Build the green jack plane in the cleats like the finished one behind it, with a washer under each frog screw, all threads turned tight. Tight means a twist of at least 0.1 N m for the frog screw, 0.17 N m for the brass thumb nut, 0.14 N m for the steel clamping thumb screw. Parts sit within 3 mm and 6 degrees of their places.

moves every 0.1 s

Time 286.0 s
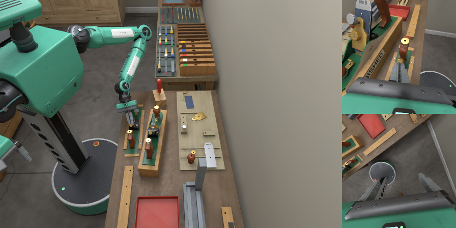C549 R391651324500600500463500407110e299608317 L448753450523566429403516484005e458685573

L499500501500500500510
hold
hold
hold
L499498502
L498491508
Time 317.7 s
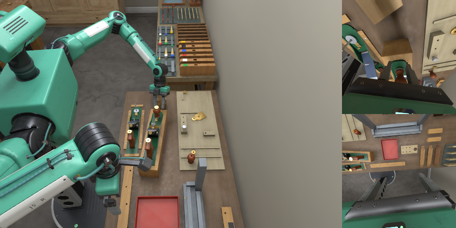C549 R467651315500600500512500401110e389608263 L489748479495590458589485458039e426658560

L559497499514517490500e547490465
L559498499514517490500e545493463
L560500499514518491500e543497459
L557503500514518493500e541501456
L552514500513517495500e538511452
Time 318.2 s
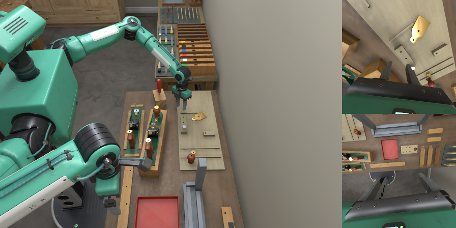C549 R467651315500600500512500401110e389608263 L521749479499599483568488428039e449656539

L547528501512516497500e535523449
L541536501511515498500e529529449
L534536501509513498500e522528452
L523530501507509498500
L510521501
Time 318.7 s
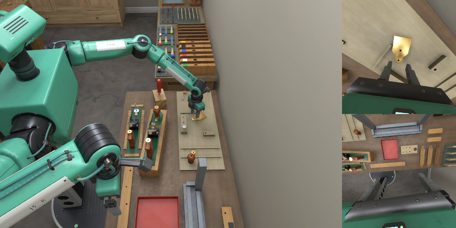C549 R467651314500600500512500401110e389608263 L540765478499600500550500413039e463668514

L501514502501501499500
hold
hold
hold
hold
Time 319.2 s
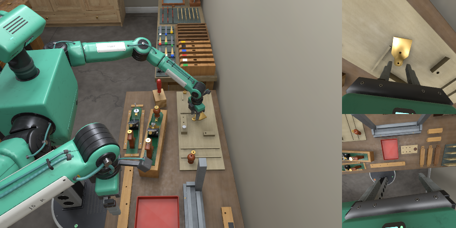C549 R467651315500600500512500401110e389608263 L540768479500600500549500413039e464671512

L499499501
hold
hold
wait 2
L498506501
L498513502
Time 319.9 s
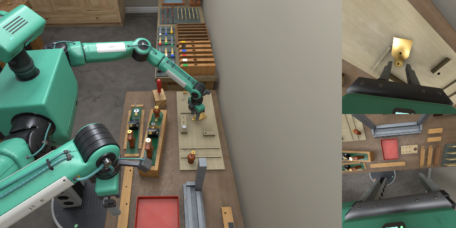C549 R467651314500600500512500401110e389608263 L540770479500600500549500413039e463671512

L498515501
L499512501
L499507500
L499504500
hold
